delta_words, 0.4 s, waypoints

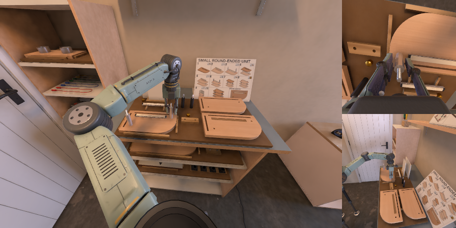R 1 392 503, 1 100 1, -100 1 -4, 31. Base. Head 5 40. Camera 487, 0 64 77, 100 0 0

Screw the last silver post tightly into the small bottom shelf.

R right 0 ccw 57 B500500500
